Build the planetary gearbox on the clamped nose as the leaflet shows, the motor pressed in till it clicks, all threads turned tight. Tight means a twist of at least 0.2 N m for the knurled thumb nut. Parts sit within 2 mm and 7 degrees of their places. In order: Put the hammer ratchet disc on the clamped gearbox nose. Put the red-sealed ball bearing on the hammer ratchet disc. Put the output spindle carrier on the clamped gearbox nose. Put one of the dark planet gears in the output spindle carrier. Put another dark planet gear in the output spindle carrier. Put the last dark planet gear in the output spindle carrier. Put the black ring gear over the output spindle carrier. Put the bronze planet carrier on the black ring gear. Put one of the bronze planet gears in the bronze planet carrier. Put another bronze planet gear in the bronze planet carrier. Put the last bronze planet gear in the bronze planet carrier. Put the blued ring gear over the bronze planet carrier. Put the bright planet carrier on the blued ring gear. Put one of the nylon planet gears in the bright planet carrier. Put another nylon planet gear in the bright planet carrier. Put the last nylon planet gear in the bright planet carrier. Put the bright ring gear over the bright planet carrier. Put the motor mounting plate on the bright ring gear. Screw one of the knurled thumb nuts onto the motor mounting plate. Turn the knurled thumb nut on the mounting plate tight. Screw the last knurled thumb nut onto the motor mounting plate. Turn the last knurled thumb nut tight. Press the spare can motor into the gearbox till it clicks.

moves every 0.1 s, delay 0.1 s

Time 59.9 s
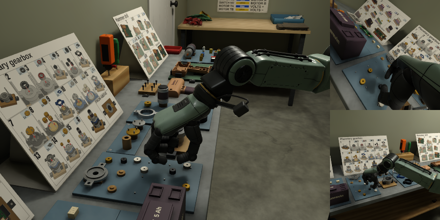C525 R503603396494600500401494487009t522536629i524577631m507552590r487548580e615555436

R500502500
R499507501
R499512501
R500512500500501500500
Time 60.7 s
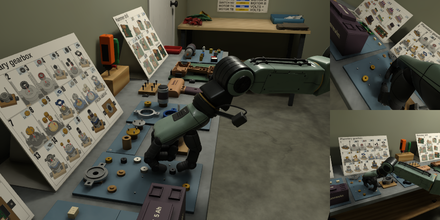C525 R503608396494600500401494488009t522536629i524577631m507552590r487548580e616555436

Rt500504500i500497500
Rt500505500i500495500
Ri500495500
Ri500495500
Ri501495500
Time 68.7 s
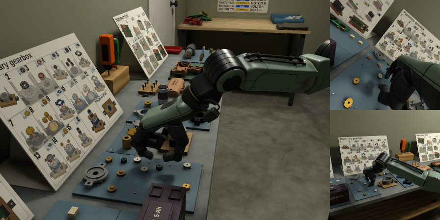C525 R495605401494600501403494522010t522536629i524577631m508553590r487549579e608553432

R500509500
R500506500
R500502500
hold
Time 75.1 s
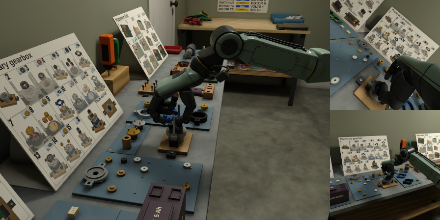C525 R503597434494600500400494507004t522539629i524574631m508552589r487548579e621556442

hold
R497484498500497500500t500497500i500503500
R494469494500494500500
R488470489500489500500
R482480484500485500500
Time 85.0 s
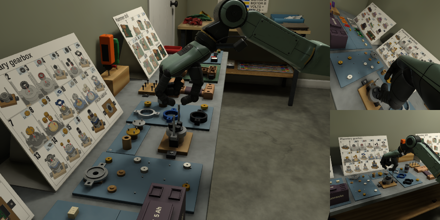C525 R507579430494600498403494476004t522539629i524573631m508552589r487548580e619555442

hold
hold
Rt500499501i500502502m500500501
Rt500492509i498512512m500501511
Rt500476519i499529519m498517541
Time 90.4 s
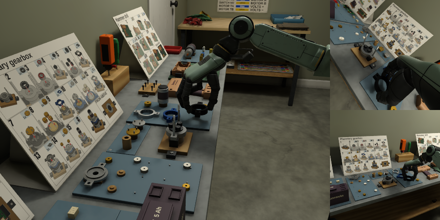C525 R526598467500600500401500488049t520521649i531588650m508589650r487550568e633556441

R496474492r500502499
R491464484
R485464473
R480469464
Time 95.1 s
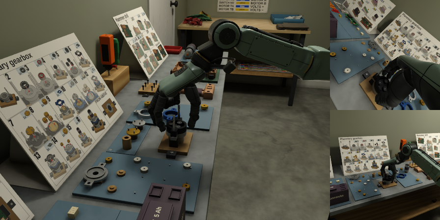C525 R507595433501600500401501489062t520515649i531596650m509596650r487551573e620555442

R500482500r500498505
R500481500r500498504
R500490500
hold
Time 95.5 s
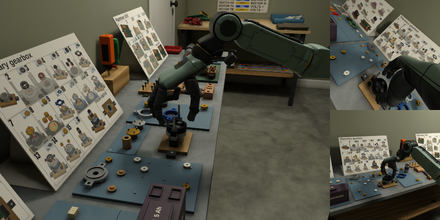C525 R507589433501600500401501489060t520516649i531596650m509596650r487549579e619555442

hold
hold
R500499500t500497501i499504501m499494498
Rt500488501i496514501m498479487
Rt500478500i492521500m498464466
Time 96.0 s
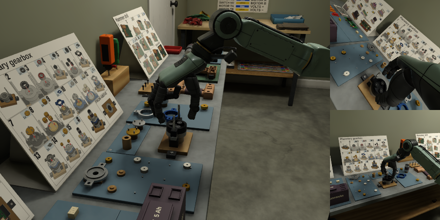C525 R507589433501600500401501489062t519514649i530599651m508592648r487548579e618555442

Rt500476498i491519498m500466451
Rt500483498i493514497m501483460
Ri497508498m501494478
Ri499504499m501498491
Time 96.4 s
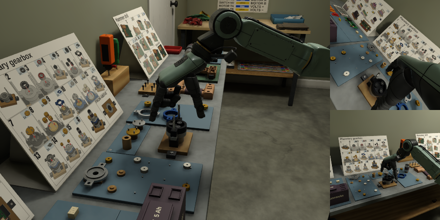C525 R507589433501600500401501489083t519487648i520625649m508554594r487548579e618555442

Rm500499496
R499499500t500502501i499498501
R494493501500499500500t500505501i499494501
R488485503500498500500t500508501i500491501
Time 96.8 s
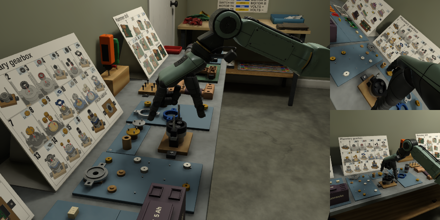C525 R506587433501600500401501489079t519489648i519621650m508553590r487548579e617555442

R481482505500497500500t500511501i500492500
R476482506500496500500t500509500i500492499
R472484507500496500500t500506500i500492499
R470488507500496500500t500503498i500491500
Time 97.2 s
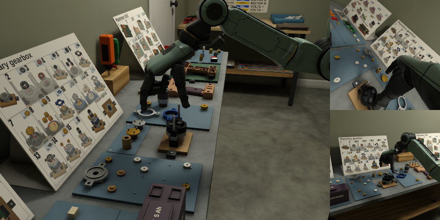C525 R496580435501600500401501483060t519502650i520609650m508553590r487548579e605553443

R468495507500495501500t500503498i500490495
R469502508500495501500t500507500i500489490
R472511507500496501500t500508499i501490485
R476519506500496501500t500509495i501496492
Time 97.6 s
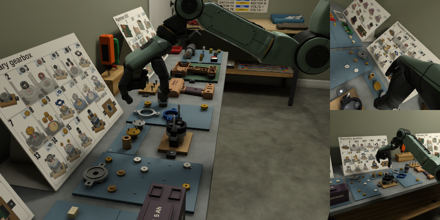C525 R483581439501600500403501476046t519508649i520593639m508553590r487548579e592549445

R482526504500497501500t501510487i502497492
R488530503t502511482i501497495
R494531502500499501500t501508494i501497497
R497529501t499503503i501495497m500500497r500501498
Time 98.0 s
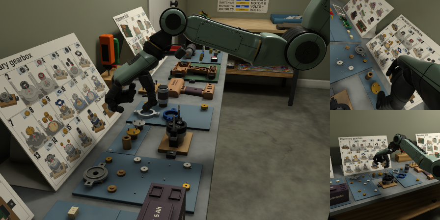C525 R477593440501600500404501473030t521522633i522589631m508553590r487548579e589547446

R498524500t500499498i500500499m501500500r500500501
R499518500t500501495i500499499m500500501r500500501
R500510500t501500494i499503501
Rt501500497
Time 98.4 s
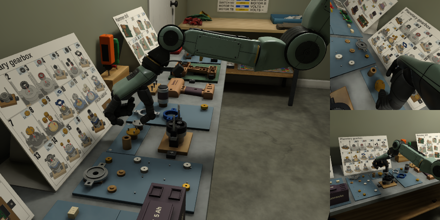C525 R476601440500600500404500472028t521523631i522588630m508553590r487548580e589547446

Rt501500497
hold
R501501500t500500499
R501507499
R501512499
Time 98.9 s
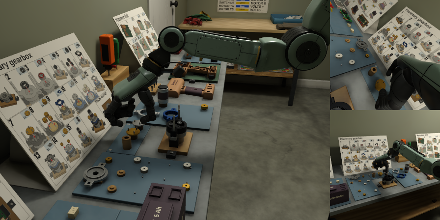C525 R476601440500600500404500473029t522523628i522590630m508553590r487548580e589547446

R501513499
R500510500
R500506500
hold
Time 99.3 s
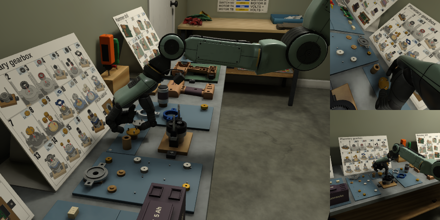C525 R476606440500600500404500472029t522523628i522590630m508553590r487548580e590547446

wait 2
Rt500503500i500496500
Rt500504500i501495500
Ri500495500
Rt500504500i501495500
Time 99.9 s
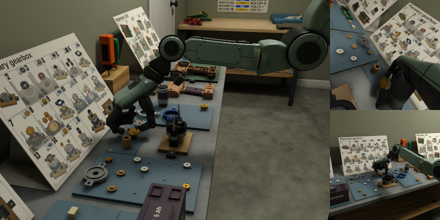C525 R476606440500600500404500473024t522526629i522585630m508553590r487548580e590547446

Ri501495500
Rt500503500i500495500
Rt500503500i500495500
Rt500499500i500499500
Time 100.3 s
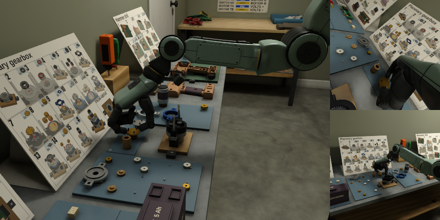C525 R476606440500600500404500473018t522529629i523580631m508553590r487548580e590547446

Rt501503499i501496498m500500497r500500498
Rt501506498i501493497m500499496r500500496
R500497500t501508498i501493497m500500496
R500492500t500509497i501490497m500500496r500500496
R500488500m500500496r500500497
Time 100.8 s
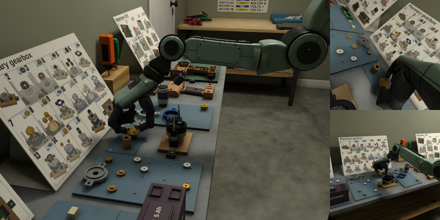C525 R476605440500600500404500473018t523529630i523580631m508552585r487548576e590547446

R500487500m500500496r500500497
R500490500i502490496m500500496r500501497
hold
Rm501500497r500501497
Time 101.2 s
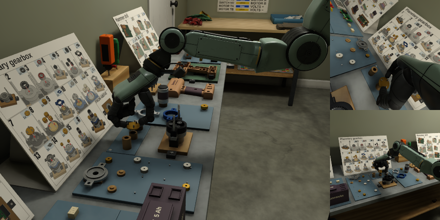C525 R476601440500600500404500473018t523530630i523580632m508553580r487549572e590547446

Rm501501497r500501497
hold
R504493499m500501498r500501498
R511481498
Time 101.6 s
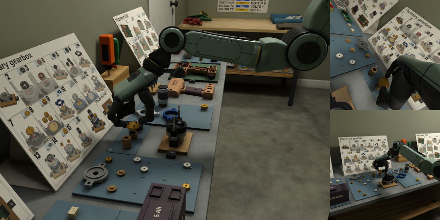C525 R476601440500600500404500473018t522530630i523580632m509553577r487550569e590548446

R520474496499500500500
R529472494
R536475492499500499500
R540480491498501499500
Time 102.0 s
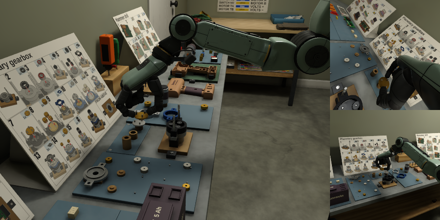C525 R486590438499600499404499473018t522530630i523580632m509554576r487551568e600551445

R541490492498501499500
R540503492498500499500
R531513494498500499500
R517520497
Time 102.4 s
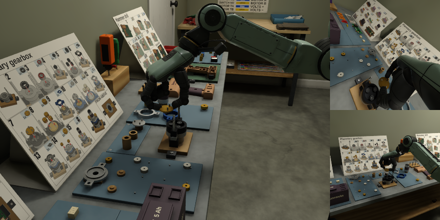C525 R504587434499600496404498474018t522530630i523580632m509554576r487551568e616555443

R506518499
R501509499
hold
hold
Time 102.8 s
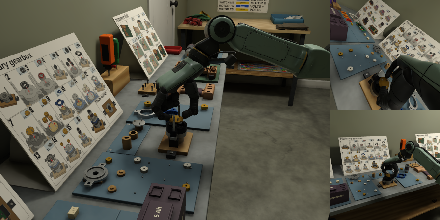C525 R506593433500600495404499474018t522530630i523580632m509554576r487551568e618555443

hold
R500501500
R499503501
R499504501
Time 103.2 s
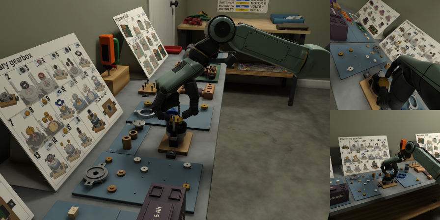C525 R506593433500600495404499474018t522530630i523580632m509554576r487551568e618555443

R500504500
hold
hold
R500500500
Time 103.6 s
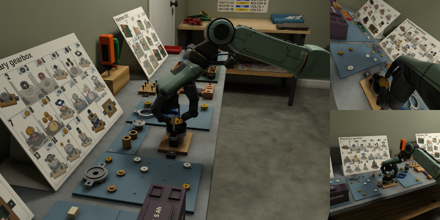C525 R506595434500600495404499474018t522530630i523580632m509554576r487551568e618555443

hold
R500500500
R501502500
R501504500
R501504500
R500501500
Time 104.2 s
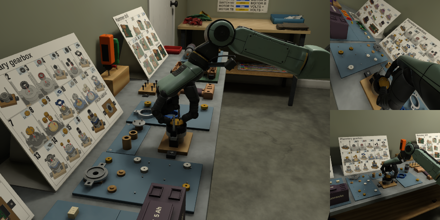C525 R507596434500600495404499474018t522530630i523580632m509554576r487551568e619555443

hold
hold
Rt500504498i501495498
Rt500500499i500499500
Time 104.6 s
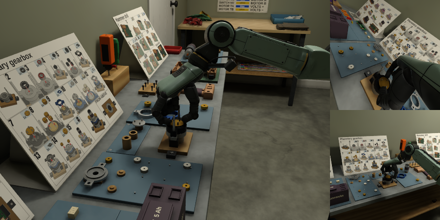C525 R507596434500600495404499474018t522530630i523580632m509554576r487551568e619555443

Rt500499500i500501500
hold
Rt500498501i500502500
Rt500496500i499505500m500499506r500498505
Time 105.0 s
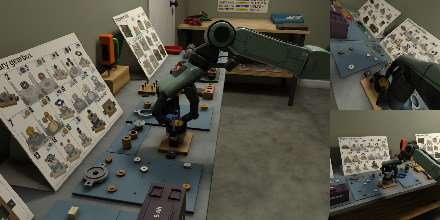C525 R507596434500600495404499474020t522528630i523581632m509554576r487551568e619555443

Rt500497499i499505499m500498509r500497507
Rt500499499m500498509r500498509
Rm499500507r500500506
Rt500501500r500500504
